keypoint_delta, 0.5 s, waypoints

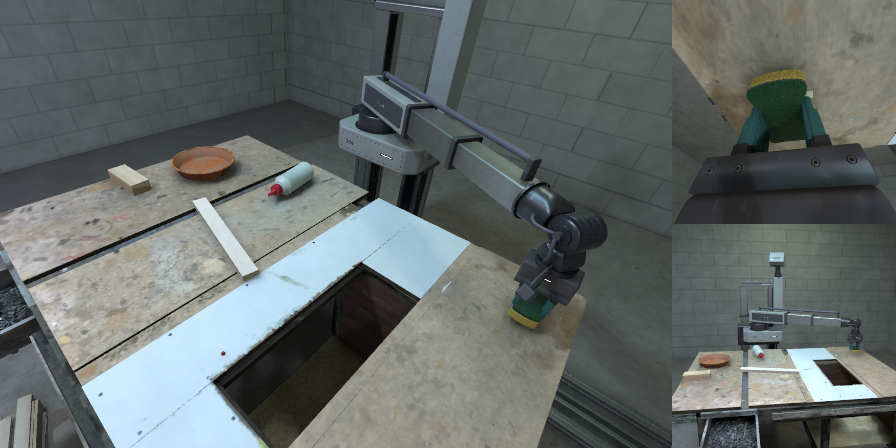R 430 516 452, 0 100 0, -75 0 66, 39. Camera 552, 4 60 80, 100 -6 0

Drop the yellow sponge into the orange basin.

R488500506498500503504500497
